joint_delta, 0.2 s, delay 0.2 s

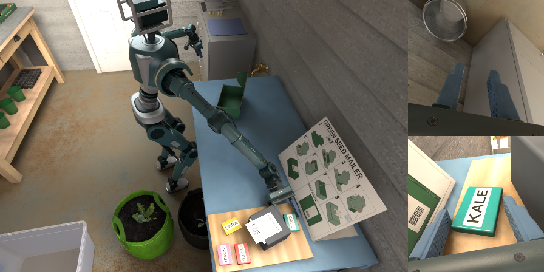R joints 65 76 -127 32 40 -34 -59, 238 -947 28, -7 -94 -35, -100 7 0, 67. L joints 32 58 -30 124 56 -98 51, 429 295 62, 31 3 -95, -13 99 -1, 30. Torso joints 387. Base. Camera -243 -1124 975, 29 58 -76, 89 -45 0

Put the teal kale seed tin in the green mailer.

R497498501496505503497443 L501499500500500499500500 B500500500
